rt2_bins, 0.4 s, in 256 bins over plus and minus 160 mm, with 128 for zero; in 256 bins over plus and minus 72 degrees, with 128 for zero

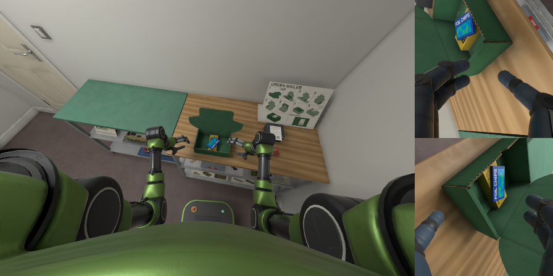R 485 -137 916, 31 69 -66, 35 56 75, 106, tips 0 -62 145, 12 61 146, -12 60 147. L 491 176 916, 37 -66 -65, -40 52 -75, 36, tips 0 27 145, 12 -26 146, -12 -26 147. Base. Camera 94 8 1702, 50 3 -87, 7 -100 0

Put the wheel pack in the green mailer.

0 129 129 128 128 128 128 41 128 128 128 128 128 128 128 128 128 129 129 128 128 128 128 181 128 128 128 128 128 128 128 128 128 111 170 118
